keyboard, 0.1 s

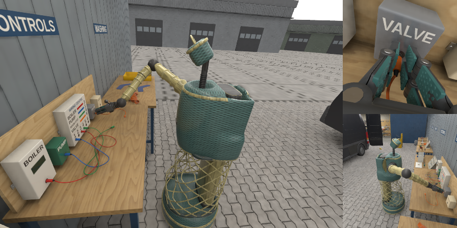R -632 671 1253, -92 37 -10, -11 -1 99, 14. Base. Camera 753, 3 47 88, 100 -6 0

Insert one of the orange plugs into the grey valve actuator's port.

> a3 x14
